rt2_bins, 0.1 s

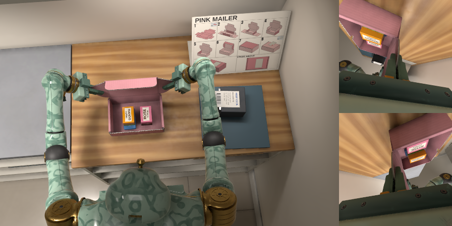R 581 -110 994, 0 72 -70, -99 8 9, 2. L 578 169 993, 2 -71 -71, 99 11 -8, 2. Base. Camera 31 -75 2306, 31 -3 -95, -8 -100 1

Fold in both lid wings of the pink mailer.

0 126 129 128 126 128 104 255 125 126 128 130 129 154 254 128 128 128
